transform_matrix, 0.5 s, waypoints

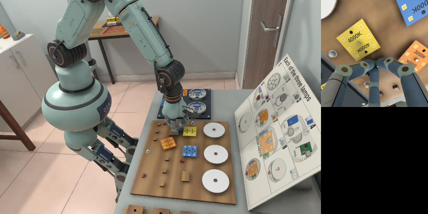R 443 -166 26, -1 0 -100, -88 -48 1, 7, tips 0 -9 147, 11 6 148, -11 6 148. Base. Camera 581 -759 617, -24 75 -61, 97 20 -14
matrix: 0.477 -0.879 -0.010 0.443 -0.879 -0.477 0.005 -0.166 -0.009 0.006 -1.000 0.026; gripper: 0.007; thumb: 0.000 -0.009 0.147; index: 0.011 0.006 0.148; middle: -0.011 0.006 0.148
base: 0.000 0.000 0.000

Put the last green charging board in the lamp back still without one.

matrix: 0.492 -0.870 -0.012 0.446 -0.870 -0.492 0.002 -0.165 -0.007 0.010 -1.000 0.060; gripper: 0.000; thumb: 0.000 -0.003 0.144; index: 0.002 0.001 0.143; middle: -0.001 0.001 0.143
